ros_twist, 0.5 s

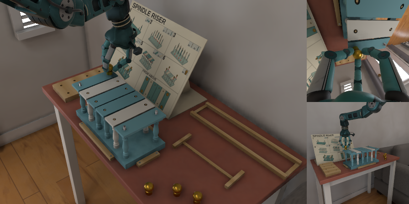R 580 10 167, -21 32 -92, -52 76 38, 23, tips 0 -21 152, 17 10 152, -17 10 152. Base. Camera -226 -509 763, 72 32 -62, 41 -91 1

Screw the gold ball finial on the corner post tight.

twist: {linear: {x: -0.003, y: 0.001, z: -0.001}, angular: {x: 0.00, y: -0.01, z: -2.14}}
gripper: {position: 0.008}
thumb: {thumb_x: 0.000, thumb_y: 0.003, thumb_z: -0.002}
index: {index_x: -0.004, index_y: -0.002, index_z: -0.003}
middle: {middle_x: 0.007, middle_y: -0.002, middle_z: -0.003}
cmd_vel: {linear: {x: 0.000, y: 0.000}, angular: {z: 0.000}}
